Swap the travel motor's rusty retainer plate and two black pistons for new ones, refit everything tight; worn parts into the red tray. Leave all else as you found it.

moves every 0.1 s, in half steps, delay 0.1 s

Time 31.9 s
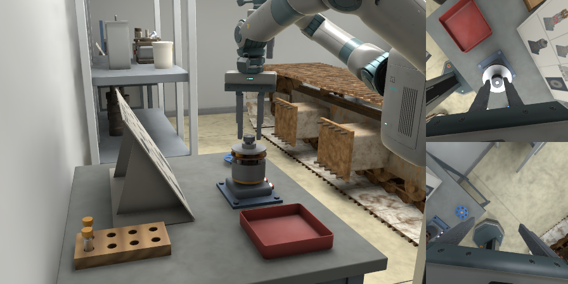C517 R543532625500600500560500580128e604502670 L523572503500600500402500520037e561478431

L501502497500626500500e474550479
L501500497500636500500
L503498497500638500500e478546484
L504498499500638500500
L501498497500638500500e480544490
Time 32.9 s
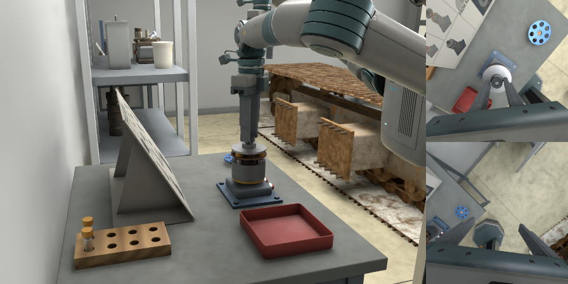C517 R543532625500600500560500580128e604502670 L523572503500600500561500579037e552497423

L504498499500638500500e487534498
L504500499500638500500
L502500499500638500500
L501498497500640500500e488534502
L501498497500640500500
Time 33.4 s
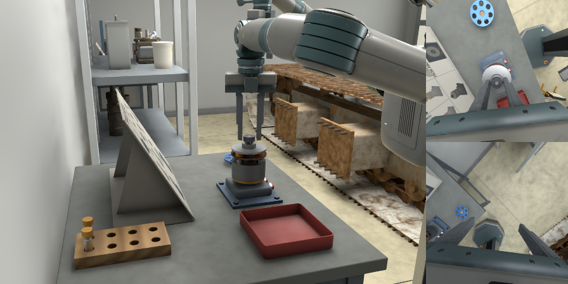C517 R543532625500600500560500580128e604502670 L523572503500600500599500485037e549505422

L503498497501640502500e492526500
L504498499501638502500
L504498499500632500500
L502500499500592500500
hold
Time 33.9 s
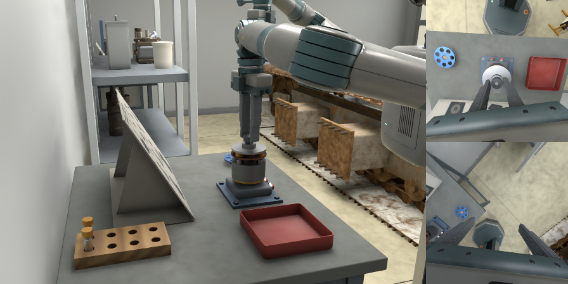C517 R543532625500600500560500580128e604502670 L523572503500600500537500407037e548511422

L501500497500514500500
hold
hold
L504498499500500500482
hold
hold
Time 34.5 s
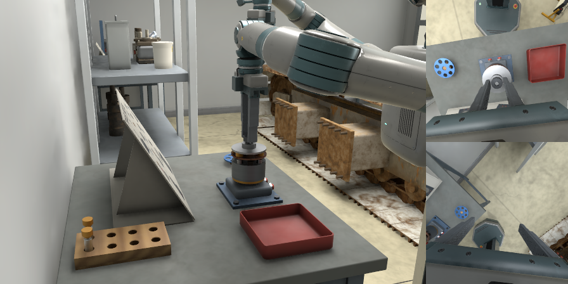C517 R543532625500600500560500580128e604502670 L523572503500600500526500403037e547513422

hold
L501498497501492502500
L501496497501452502500e503488501
L503496497500406500500
L503496497500374500500e507472502
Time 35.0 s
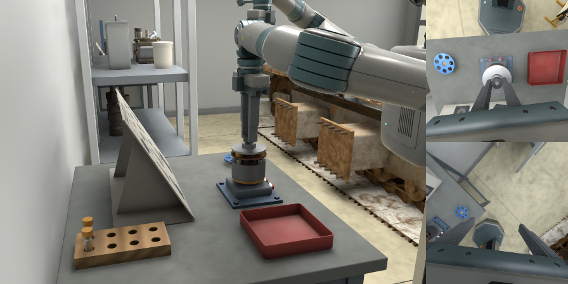C517 R543532625500600500560500580128e604502670 L523572503500600500541500409031e547512422

L503496497500362500500
L503496497500360500500e509466503
L503496497500360500500
L503496497500360500500
L503494497500360500500e509466510
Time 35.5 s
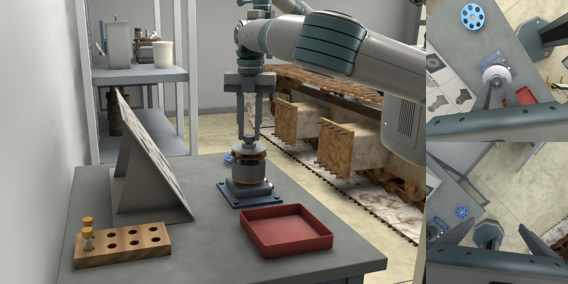C517 R543532625500600500560500580128e604502671 L523572503500600500599500490031e549506422

L503494497498360501500
L503494497498360501500
L503494497500360500500e512462511
L503494497500360500500
L503494497500360500500
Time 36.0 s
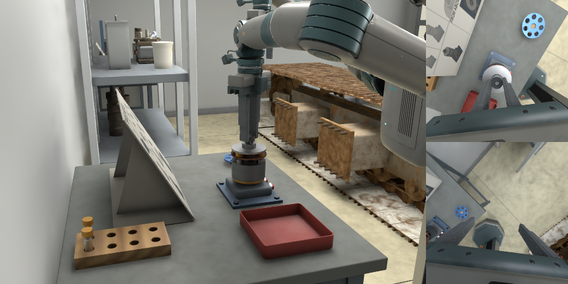C517 R543532625500600500560500580128e604502670 L523572503500600500556500583031e552498423

L503494497498360501500e516458516
L504494499500360500500
L504492499500360500500e519452521
L504492499500360500500e518452524
L504492499500360500500e519452526
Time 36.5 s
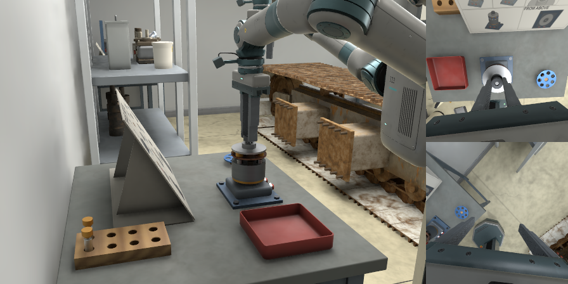C517 R543532625500600500560500580128e604502670 L523572503500600500454500589031e556489425

L504496499500360500500e519454526
L503498497500368500500
L503498497500406500500
hold
hold
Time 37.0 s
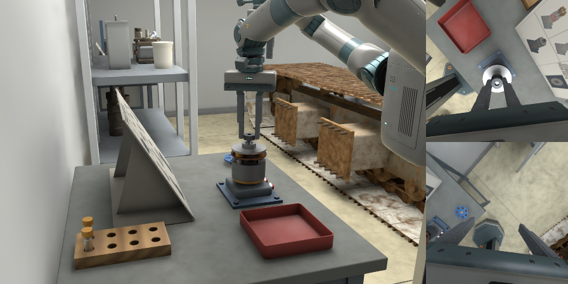C517 R543532625500600500560500580128e604502671 L523571503500600500401500517031e560479430

hold
hold
L499472498
L492450496500504500500
L465456490500510500500
L437488480500518500500e481526506
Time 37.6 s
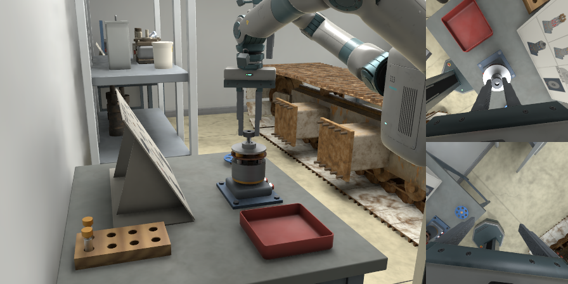C517 R543532625500600500560500580128e604502671 L522568503500600500401500515031e561477430

L414532474500522500500e465552509
L408564472501524502500e455568510
L412584473501526502500e451578511
L419592475501526502500e454582512
L430602478501528502500e456584514
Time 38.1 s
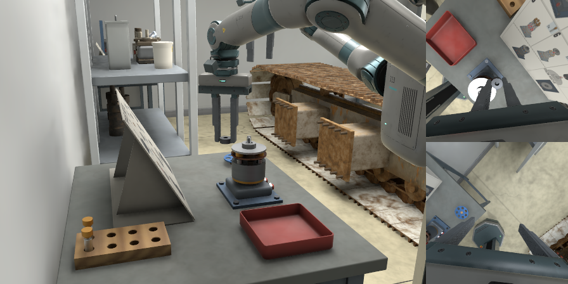C517 R543532625500600500560500580128e604502670 L505575498501600500405501530031e554488431

L442610483499526503500
L456618487499526503500
L472620490501526502500
L486606494501520502500
L494586495501512502500e482554510
